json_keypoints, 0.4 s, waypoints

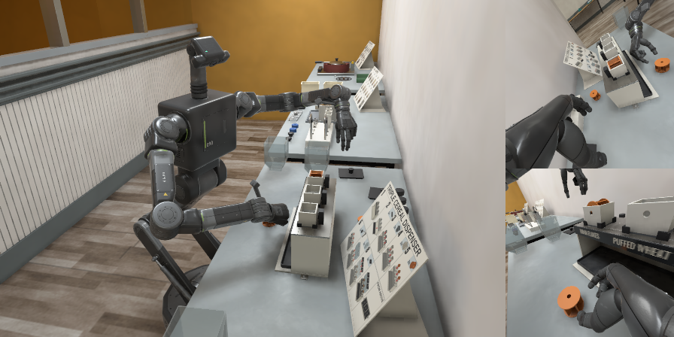R 333 10 64, -56 43 -71, 61 79 0, 30, tips 15 16 124, 15 77 126, 6 43 74, -10 41 66, -21 39 59. L 438 403 252, 0 -2 -100, -64 77 -1, 79, tips 15 0 124, 23 -94 126, 6 -94 126, -9 -40 67, -22 -39 60. Base. Camera 1033 -1081 831, -54 74 -40, 82 57 -4
{"right": {"points": [400.0, -41.6, 148.6, 317.7, -9.3, 63.9, 348.1, 29.8, 63.7], "thumb": [14.8, 15.9, 124.3], "index": [15.2, 77.3, 125.6], "middle": [5.8, 43.5, 74.4], "ring": [-9.9, 40.7, 66.2], "little": [-21.0, 39.2, 59.2]}, "left": {"points": [438.2, 405.4, 372.1, 406.0, 441.1, 251.4, 469.9, 364.9, 252.8], "thumb": [15.2, 0.5, 124.2], "index": [23.2, -93.6, 125.6], "middle": [6.2, -94.3, 125.6], "ring": [-9.5, -40.0, 66.5], "little": [-21.6, -39.1, 59.9]}, "base": [0.0, 0.0, 0.000]}

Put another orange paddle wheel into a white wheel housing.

{"right": {"points": [395.1, -37.9, 138.0, 315.8, -1.6, 53.2, 339.6, 29.5, 53.4], "thumb": [15.3, 21.9, 123.8], "index": [15.7, 71.4, 125.1], "middle": [5.8, 43.5, 73.5], "ring": [-9.9, 40.7, 65.3], "little": [-21.4, 39.2, 58.7]}, "left": {"points": [438.4, 405.2, 372.1, 406.1, 440.9, 251.5, 470.0, 364.6, 252.9], "thumb": [14.9, 0.7, 124.2], "index": [23.1, -93.8, 125.6], "middle": [6.1, -94.5, 125.6], "ring": [-9.5, -39.9, 66.5], "little": [-21.3, -39.2, 59.2]}}
